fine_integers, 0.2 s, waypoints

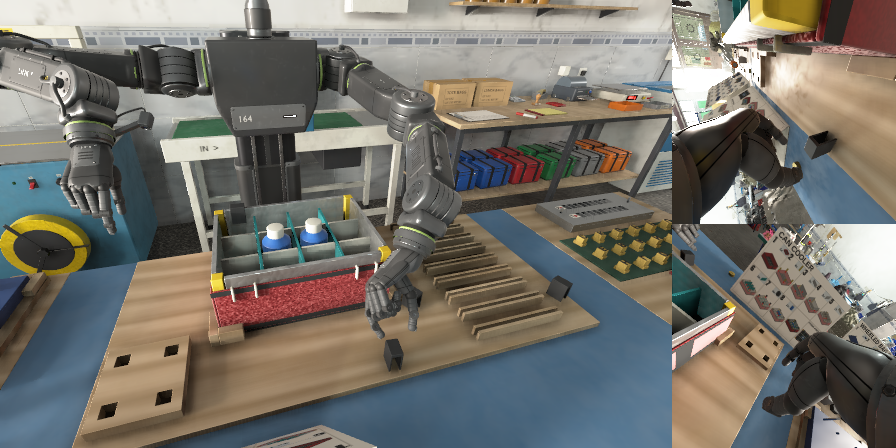R 493 -296 206, 0 0 -100, 100 0 0, 32, tips 13 8 104, 13 70 105, 5 37 62, -8 34 55, -18 33 50. L 734 101 91, 67 3 -74, 11 98 14, 22, tips 13 -15 104, 13 -64 105, 5 -36 63, -8 -34 55, -18 -33 50. Base. Camera 1034 -86 482, -82 25 -52, 28 96 1
49293,-29627,20579,22204,22215,87,3220,1281,846,10448,1295,6975,10545,523,3676,6208,-836,3365,5517,-1775,3265,4980,73450,10146,9065,1987,23985,1125,2229,1295,-1526,10440,1282,-6408,10508,485,-3622,6259,-805,-3385,5547,-1758,-3319,4975,0,0,0

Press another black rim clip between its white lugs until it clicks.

49271,-29602,20595,22186,22235,101,3282,1228,864,10440,1201,7006,10543,524,3677,6219,-839,3372,5482,-1796,3308,4943,73484,10091,4708,1927,23973,1211,2335,1284,-1536,10440,1280,-6395,10505,482,-3632,6234,-808,-3389,5561,-1827,-3322,4904,59,7,-10
